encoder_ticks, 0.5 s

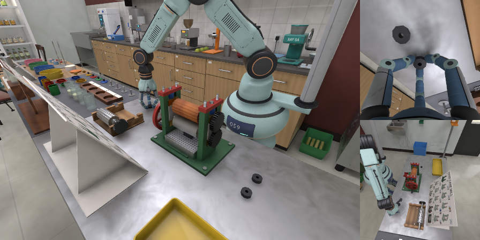R joints 54 34 101 13 40 0, 273 -408 18, 0 1 -100, 45 -89 -1, 22, tips 0 -20 146, 18 9 146, -16 8 146. Torso joints 208. Base. Camera 751 278 424, -61 -59 -52, -69 72 -1
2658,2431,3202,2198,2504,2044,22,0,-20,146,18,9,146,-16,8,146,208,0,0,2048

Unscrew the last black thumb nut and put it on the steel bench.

2657,2431,3202,2198,2504,2045,32,0,-25,146,22,11,146,-20,11,146,207,0,0,2048
